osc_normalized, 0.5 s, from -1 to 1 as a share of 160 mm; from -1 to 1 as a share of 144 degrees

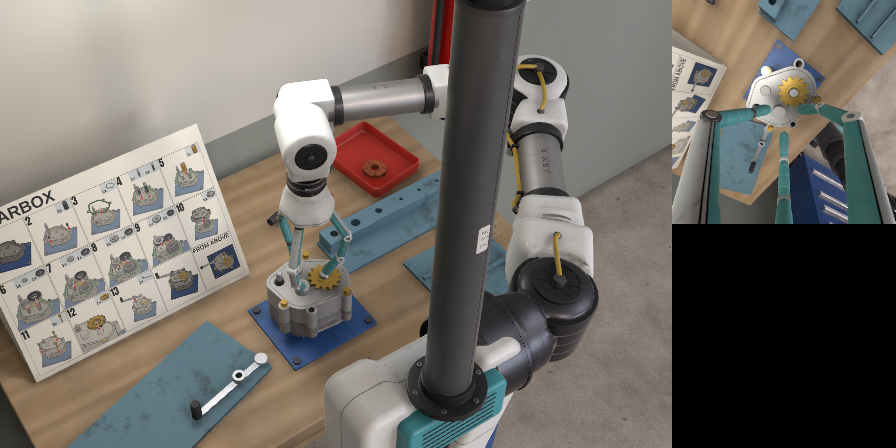R 433 -94 161, 0 0 -100, -99 -13 0, 46, tips 0 -29 199, 25 15 200, -26 15 199. Base. Camera -408 406 1342, 56 -37 -74, -54 -84 1

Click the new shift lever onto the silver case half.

[-0.150, 0.690, -0.304, -0.002, 0.001, -0.094, 0.61, 0.000, 0.013, -0.003, -0.007, -0.003, -0.001, 0.010, -0.005, 0.000, 0.000, 0.000, 0.000]
